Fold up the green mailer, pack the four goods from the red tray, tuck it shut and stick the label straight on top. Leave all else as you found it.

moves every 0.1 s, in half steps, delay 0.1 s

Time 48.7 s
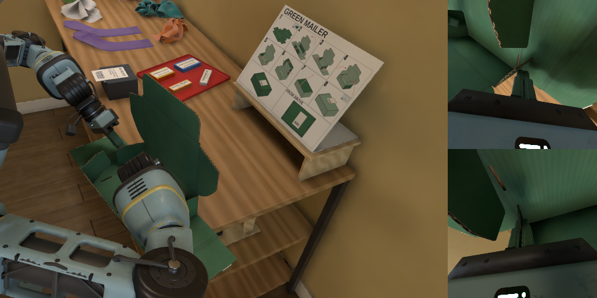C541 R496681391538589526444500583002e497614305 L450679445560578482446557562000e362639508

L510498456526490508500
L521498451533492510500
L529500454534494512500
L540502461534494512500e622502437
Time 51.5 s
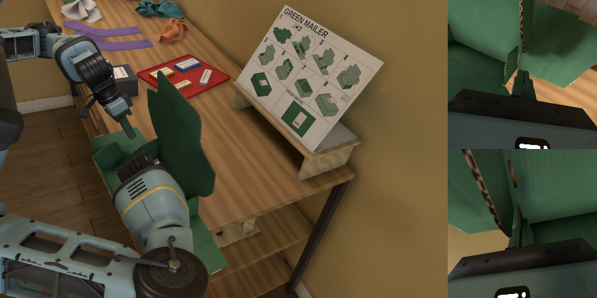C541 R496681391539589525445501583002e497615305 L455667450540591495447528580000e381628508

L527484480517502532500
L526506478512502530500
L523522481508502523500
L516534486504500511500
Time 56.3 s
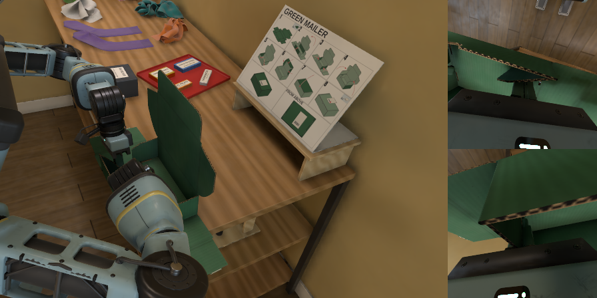C541 R492685389540588525448500585002e497617306 L451684424516595475449530581000e394640497

L481498477
L489500487
hold
hold
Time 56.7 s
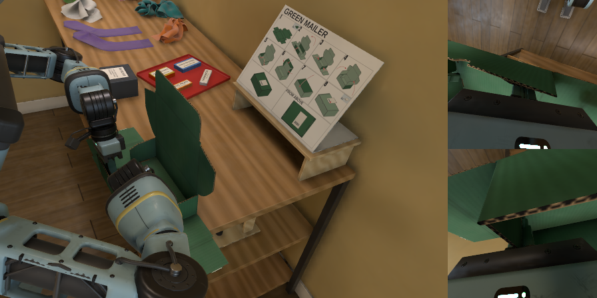C541 R492685389540588525446500584002e497617305 L448684419517595474449531580000e394642495

L502500506
L514500540503500503500
L523496579506500506500
L507484595508498504500
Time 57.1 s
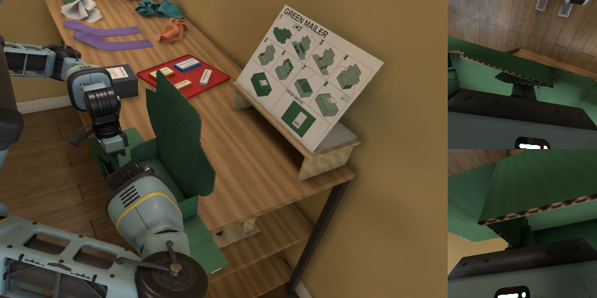C541 R492685389540588525447500585002e497617306 L450684425516596476449529581000e393641497

L483474592509498497500e443462545
L466476581506494485500e417468547
L463484570502492474500e391480546
L457490567500492468500
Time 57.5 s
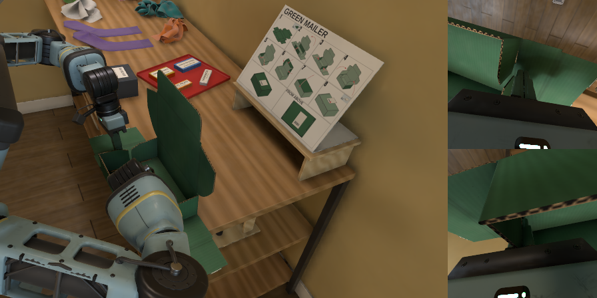C541 R492685389540588525447500585002e497617306 L446679444523595481448529581000e380634506

L453494567497492467500
L447500569495492474500
L442504573495492479500
L440506573494494481500
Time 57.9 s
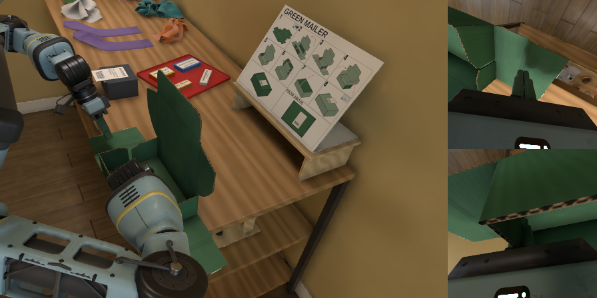C541 R492685389540588525447500585002e497617306 L434678460544588482451541577000e350629512

L440510573495496485500
L449526562495496487500
L462544545496496489500
L482560521
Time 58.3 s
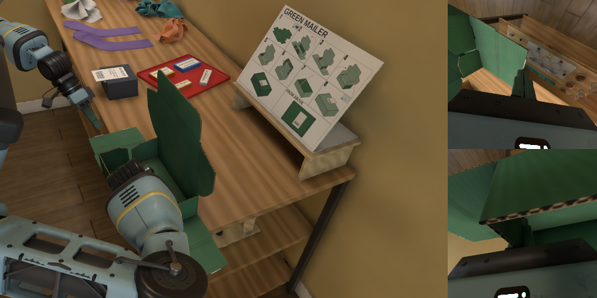C541 R492685389540588525447500585002e497617306 L422682474555581481454549574000e324617509

L499566503499498498500
L505542496
L501514497
hold
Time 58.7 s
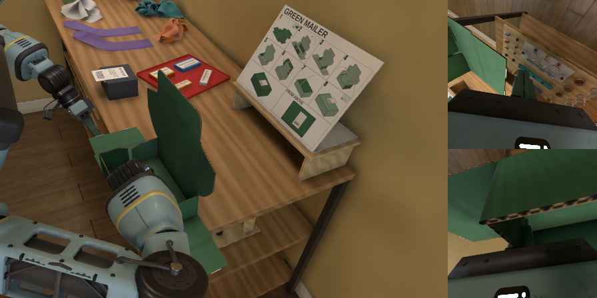C541 R492685389540588525448500585002e497617306 L421693476557580481454550573000e323619509

hold
L516498478
L529492456
L525472462
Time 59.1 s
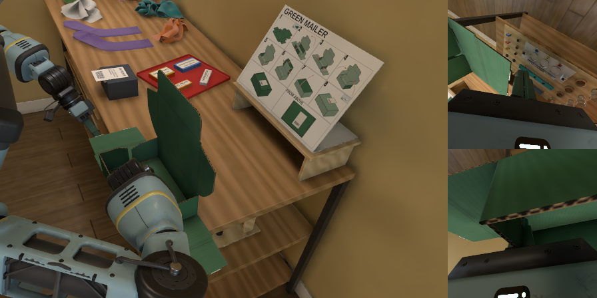C541 R492685389540588525448500585002e497617306 L423692472557580481454550573000e324620509

L514450478
L512438479
L516436480e513486506
L535432484
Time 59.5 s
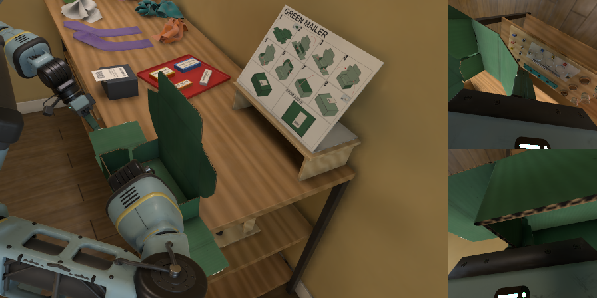C541 R493685389540588525448500585002e497617305 L426682468557580481454550573000e327621510

L555426488500500500520
L565434486
L569448485500500500535
L567466486
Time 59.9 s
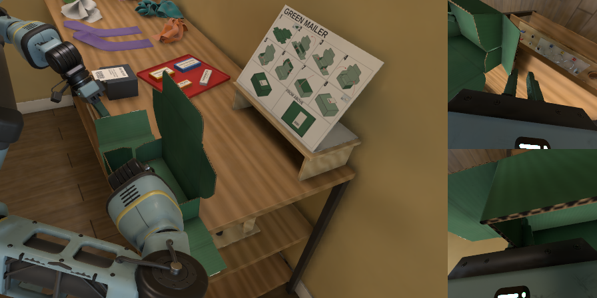C541 R493685389541588523450501587002e497617306 L437667465556581481453550573026e337622512

L567482486501500497522
L572490482502500499500e586518498
L576496474503500501514e597516492
L578502467504500501500
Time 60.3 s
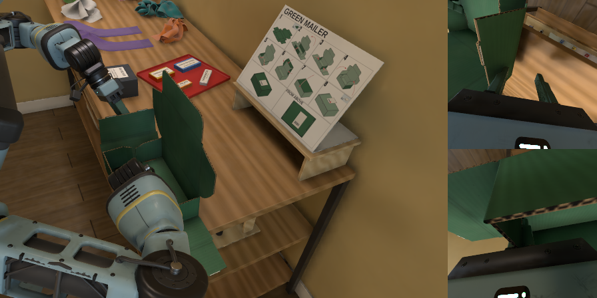C541 R492685389541588523449501586002e497617306 L452663461556581481454549574062e355626513

L575510466504500501500
L557518462505498502500
L536522458
L528518457
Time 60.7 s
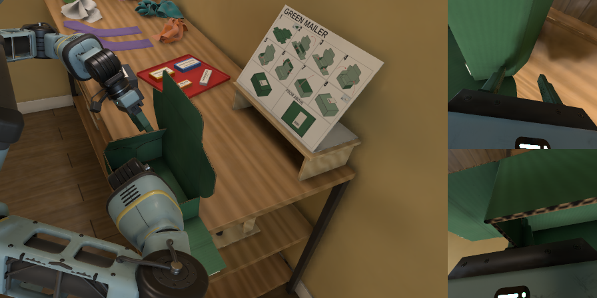C541 R492685389540588524449500586002e497617306 L466666453554582484452546575067e374631509

L526512457499500498495
L522512465500502500500
L515514476503500503494e530502488
L507518489508500506500
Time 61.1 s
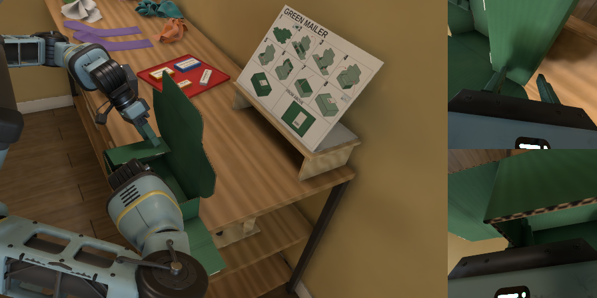C541 R492685389540588523449500586002e497617306 L471668445554582484452546575056e383635504

L500522500513500508496
L499528503521500512500
L501534502527500516494
R498502501502498499500 L501534502530500519500
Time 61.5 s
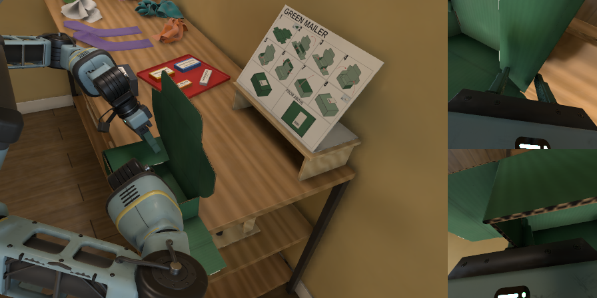C541 R492685389540588524449500586002e497617306 L471673445548588496449532580048e390634502

L501542502530500519489
L498544505530500519500
L497542503525500517492
L496530508514500510500
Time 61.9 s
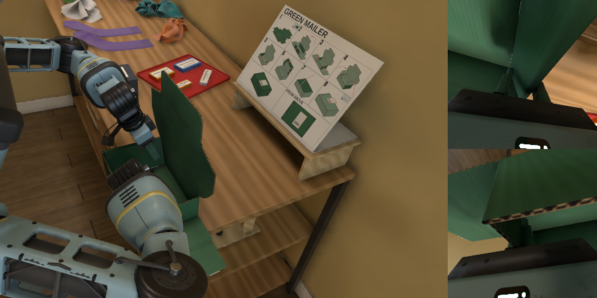C541 R492685389540588524449500586002e497617306 L471680446535592517446505584031e400633495

L498518505503502503490
L493510511501500502484e494496506
L490508514501500504490
L490506514504498505490
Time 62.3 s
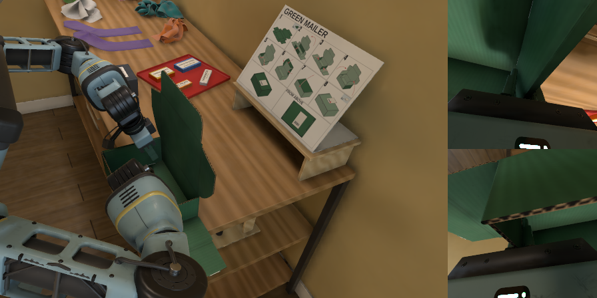C541 R492685389540588524449500586002e497617306 L470682447534592518447503585020e401633494

L493504511506498504491
L496504508504498505491
L498504505503498503493
L499504503503498503495
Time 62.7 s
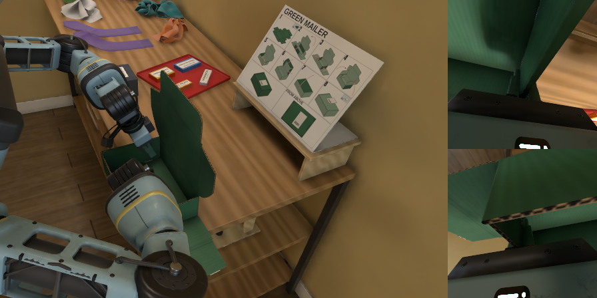C541 R492685389540588524449500586002e497617306 L469682448533592519447501585009e400632495

L499504503501498504495
L499504503501498502500
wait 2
L501514502501498502506
L501524502
